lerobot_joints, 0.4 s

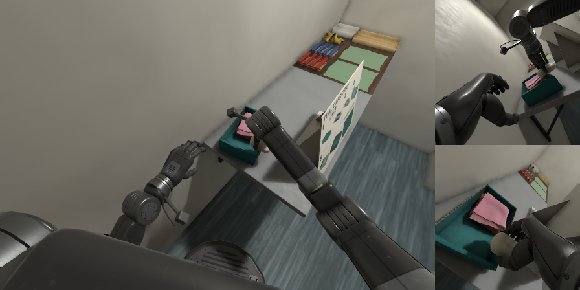R joints 43 6 -50 91 3 -100 64, 516 -35 900, -1 0 -100, 95 -32 -1, 50, tips 15 13 124, 21 79 125, 4 79 125, -13 77 121, -27 83 109. L joints -30 8 -1 135 32 -23 -25, 359 159 932, 69 -21 -69, -66 20 -72, 62, tips 15 -8 125, 21 -86 126, 4 -86 125, -13 -86 122, -27 -88 109. Torso joints 346. Base. Head 14 52. Camera 68 19 1430, 59 15 -79, 24 -97 0
{"right_j1.pos": 42.9, "right_j2.pos": 6.4, "right_j3.pos": -49.7, "right_j4.pos": 91.1, "right_j5.pos": 2.6, "right_j6.pos": -99.5, "right_j7.pos": 64.0, "right_grip.pos": 52, "right_thumb_x.pos": 14.8, "right_thumb_y.pos": 13.4, "right_thumb_z.pos": 124.5, "right_index_x.pos": 21.2, "right_index_y.pos": 78.5, "right_index_z.pos": 125.2, "right_middle_x.pos": 3.8, "right_middle_y.pos": 78.7, "right_middle_z.pos": 125.4, "right_ring_x.pos": -12.7, "right_ring_y.pos": 77.4, "right_ring_z.pos": 121.5, "right_little_x.pos": -27.1, "right_little_y.pos": 83.4, "right_little_z.pos": 109.1, "left_j1.pos": -30.2, "left_j2.pos": 8.3, "left_j3.pos": -1.4, "left_j4.pos": 135.4, "left_j5.pos": 32.4, "left_j6.pos": -23.3, "left_j7.pos": -25.1, "left_grip.pos": 65, "left_thumb_x.pos": 15.0, "left_thumb_y.pos": -8.2, "left_thumb_z.pos": 124.6, "left_index_x.pos": 20.8, "left_index_y.pos": -85.7, "left_index_z.pos": 125.6, "left_middle_x.pos": 4.0, "left_middle_y.pos": -85.7, "left_middle_z.pos": 125.2, "left_ring_x.pos": -12.7, "left_ring_y.pos": -86.0, "left_ring_z.pos": 121.7, "left_little_x.pos": -27.3, "left_little_y.pos": -88.0, "left_little_z.pos": 109.5, "t1.pos": 345.9, "forward.pos": 0.0, "left.pos": 0.0, "turn_left.pos": 0.0, "pan.pos": 14.1, "tilt.pos": 52.1}

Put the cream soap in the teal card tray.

{"right_j1.pos": 47.2, "right_j2.pos": 0.7, "right_j3.pos": -50.7, "right_j4.pos": 80.3, "right_j5.pos": 4.3, "right_j6.pos": -95.9, "right_j7.pos": 63.8, "right_grip.pos": 37, "right_thumb_x.pos": 14.5, "right_thumb_y.pos": 30.8, "right_thumb_z.pos": 122.3, "right_index_x.pos": 21.1, "right_index_y.pos": 70.4, "right_index_z.pos": 124.3, "right_middle_x.pos": 4.0, "right_middle_y.pos": 72.7, "right_middle_z.pos": 124.3, "right_ring_x.pos": -12.4, "right_ring_y.pos": 75.5, "right_ring_z.pos": 121.8, "right_little_x.pos": -27.2, "right_little_y.pos": 84.0, "right_little_z.pos": 109.1, "left_j1.pos": -30.2, "left_j2.pos": 8.3, "left_j3.pos": -1.4, "left_j4.pos": 135.4, "left_j5.pos": 32.4, "left_j6.pos": -23.3, "left_j7.pos": -25.1, "left_grip.pos": 65, "left_thumb_x.pos": 15.0, "left_thumb_y.pos": -8.0, "left_thumb_z.pos": 124.6, "left_index_x.pos": 20.7, "left_index_y.pos": -85.9, "left_index_z.pos": 125.6, "left_middle_x.pos": 4.1, "left_middle_y.pos": -85.9, "left_middle_z.pos": 125.2, "left_ring_x.pos": -12.6, "left_ring_y.pos": -86.1, "left_ring_z.pos": 121.7, "left_little_x.pos": -27.3, "left_little_y.pos": -88.0, "left_little_z.pos": 109.5, "t1.pos": 345.7, "forward.pos": 0.0, "left.pos": 0.1, "turn_left.pos": 0.0, "pan.pos": 14.1, "tilt.pos": 52.1}
